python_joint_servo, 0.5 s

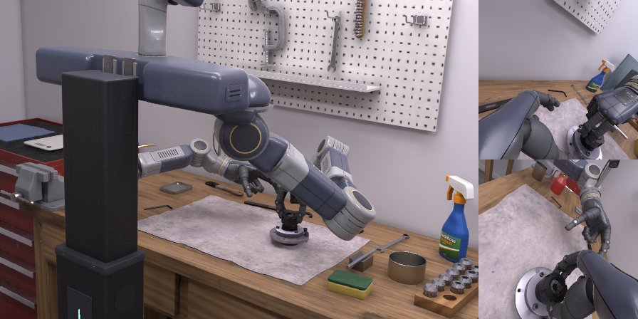R joints 43 55 -74 85 80 -75 -48, 486 -104 81, -1 -1 -100, 16 99 -1, 40, tips 12 20 124, 24 75 125, 6 75 125, -9 40 62, -21 39 56. L joints 44 37 -65 79 91 -54 7, 524 20 118, -27 -84 -47, -95 30 0, 93, tips 15 7 124, 24 -101 125, 7 -101 125, -10 -40 66, -22 -39 59. Torso joints 680. Base. Camera -932 -956 677, 78 57 -26, 60 -80 4
right.servo_j([0.755, 0.965, -1.290, 1.484, 1.402, -1.313, -0.843])
right.gripper.move(0.040)
right.move_thumb(0.012, 0.020, 0.124)
right.move_index(0.024, 0.075, 0.125)
right.move_middle(0.006, 0.075, 0.125)
right.move_ring(-0.009, 0.040, 0.062)
right.move_little(-0.021, 0.039, 0.056)
left.servo_j([0.768, 0.653, -1.138, 1.378, 1.594, -0.943, 0.126])
left.gripper.move(0.093)
left.move_thumb(0.015, 0.007, 0.124)
left.move_index(0.024, -0.101, 0.125)
left.move_middle(0.007, -0.101, 0.125)
left.move_ring(-0.010, -0.040, 0.066)
left.move_little(-0.022, -0.039, 0.059)
torso.move(0.680)
base.move(0.000, 0.000, 0.000)

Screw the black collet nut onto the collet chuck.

right.servo_j([0.799, 0.716, -1.370, 1.864, 0.450, -1.344, 0.473])
right.gripper.move(0.027)
right.move_thumb(0.019, 0.030, 0.122)
right.move_index(0.023, 0.069, 0.124)
right.move_middle(0.006, 0.069, 0.124)
right.move_ring(-0.010, 0.041, 0.057)
right.move_little(-0.021, 0.041, 0.052)
left.servo_j([0.765, 0.655, -1.136, 1.372, 1.598, -0.943, 0.122])
left.move_little(-0.021, -0.039, 0.059)
